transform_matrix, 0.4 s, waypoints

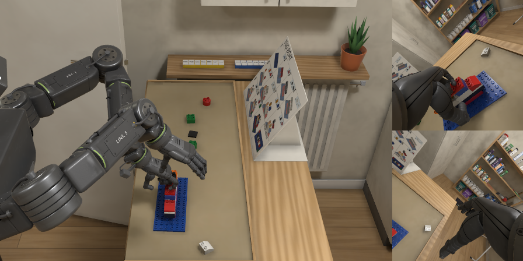R 537 -10 331, 0 0 -100, 100 0 0, 81, tips 13 -10 103, 18 89 104, 3 90 105, -11 90 102, -24 88 86. L 471 136 106, 1 0 -100, -100 0 -1, 28, tips 13 -11 91, 13 -67 94, 5 -37 62, -9 -34 55, -18 -33 50. Base. Camera 563 -879 1172, 1 77 -64, 100 0 1
right matrix: 0.000 1.000 -0.002 0.537 1.000 0.000 -0.001 -0.010 -0.001 -0.002 -1.000 0.331; gripper: 0.081; thumb: 0.013 -0.010 0.103; index: 0.018 0.089 0.104; middle: 0.003 0.090 0.105; ring: -0.011 0.090 0.102; little: -0.024 0.088 0.086
left matrix: 0.002 -1.000 0.012 0.471 -1.000 -0.002 0.001 0.136 -0.001 -0.012 -1.000 0.106; gripper: 0.028; thumb: 0.013 -0.011 0.091; index: 0.013 -0.067 0.094; middle: 0.005 -0.037 0.062; ring: -0.009 -0.034 0.055; little: -0.018 -0.033 0.050
base: 0.000 0.000 0.000

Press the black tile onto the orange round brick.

right matrix: 0.000 1.000 -0.003 0.537 1.000 0.000 -0.001 -0.010 -0.001 -0.003 -1.000 0.331
left matrix: -0.014 -1.000 0.004 0.479 -1.000 0.014 0.002 0.168 -0.002 -0.004 -1.000 0.143; thumb: 0.013 -0.012 0.091; index: 0.013 -0.067 0.091; middle: 0.005 -0.037 0.063; little: -0.018 -0.033 0.049
